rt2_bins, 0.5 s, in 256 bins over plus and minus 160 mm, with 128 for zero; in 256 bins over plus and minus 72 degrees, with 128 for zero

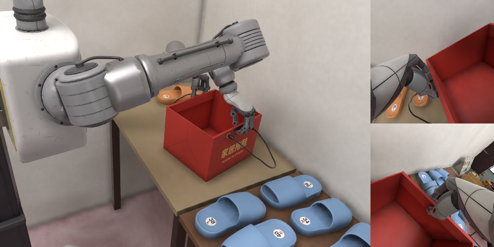R 681 -113 962, 0 0 -100, 36 -93 0, 4, tips 17 41 134, 25 64 136, 6 60 135, -11 56 131. L 691 144 955, 2 -16 -99, -99 -12 0, 1, tips 18 -39 122, 19 -64 123, 7 -49 68, -11 -46 60. Base. Camera -97 -794 1619, 51 66 -55, 82 -56 9

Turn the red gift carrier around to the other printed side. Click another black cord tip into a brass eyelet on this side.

0 128 128 128 128 128 128 255 128 129 127 128 128 128 128 129 128 128 129 128 125 141 142 128 128 128 220 127 137 128 127 120 128 128 128 132 128 129 132 128 128 128
